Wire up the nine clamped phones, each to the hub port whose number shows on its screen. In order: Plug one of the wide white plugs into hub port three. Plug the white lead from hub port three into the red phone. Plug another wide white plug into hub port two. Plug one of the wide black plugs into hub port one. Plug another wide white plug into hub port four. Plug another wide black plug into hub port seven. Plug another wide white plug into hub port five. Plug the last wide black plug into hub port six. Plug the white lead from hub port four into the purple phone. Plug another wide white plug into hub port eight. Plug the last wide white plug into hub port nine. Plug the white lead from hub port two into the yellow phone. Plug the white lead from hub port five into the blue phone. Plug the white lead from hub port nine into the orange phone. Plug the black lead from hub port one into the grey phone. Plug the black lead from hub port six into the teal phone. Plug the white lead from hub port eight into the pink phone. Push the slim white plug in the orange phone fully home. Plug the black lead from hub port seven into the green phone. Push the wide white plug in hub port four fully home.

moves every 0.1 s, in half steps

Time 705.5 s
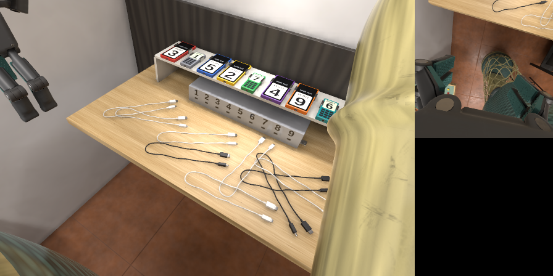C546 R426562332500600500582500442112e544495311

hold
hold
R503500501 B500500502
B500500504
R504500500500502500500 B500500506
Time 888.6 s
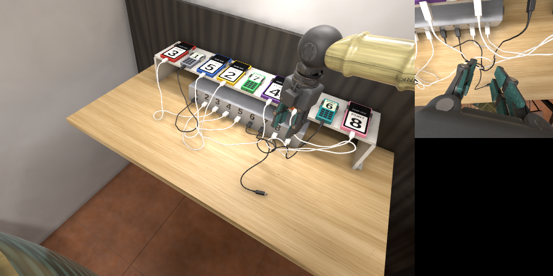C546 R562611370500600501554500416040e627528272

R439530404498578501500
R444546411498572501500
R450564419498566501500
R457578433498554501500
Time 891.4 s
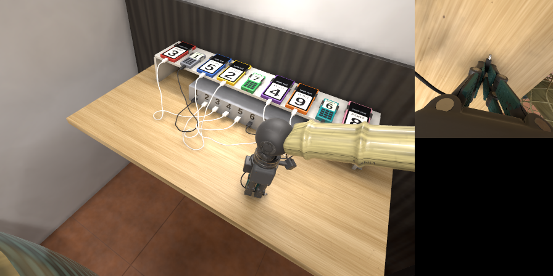C546 R544651343500600500477500403010e629539277

hold
hold
hold
hold
R500480500
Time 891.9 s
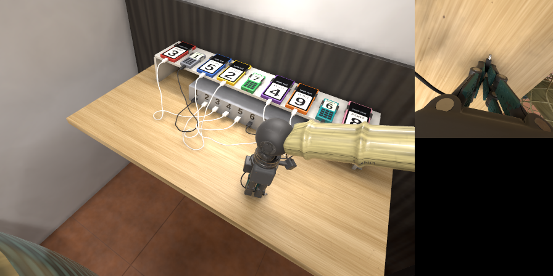C546 R545651343500600500477500403009e629539277

R499454503
R495420513500492500500
R490396523500484500500e495464487
R488384535499478498500e491456495
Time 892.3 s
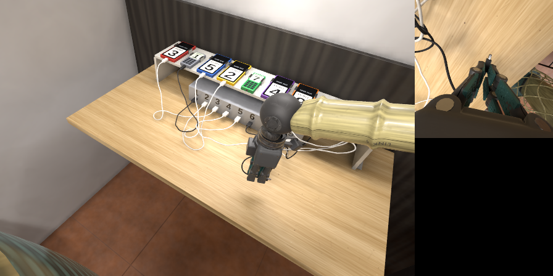C546 R543632347500600500484500401009e629533273

R488384546499472498500
R483394565498460501500
R476412583498448501500
R471442603500438500500
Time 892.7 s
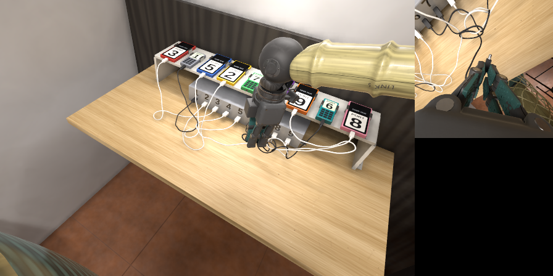C546 R540611362500600499517499402009e623522279

R468472617502430499500
R468494623502424499500
R469506625502424499500e447512597
R472514622503428501500
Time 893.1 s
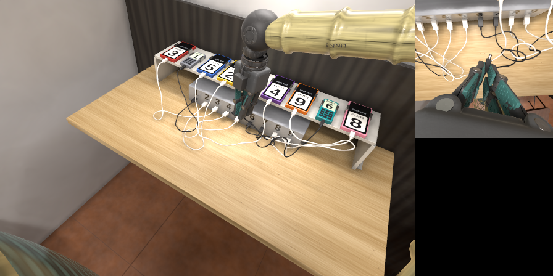C546 R533610389500600499567499425009e611520300

R480520614503436501500
R496526590503456501500
R508530562502478499500
R513524531
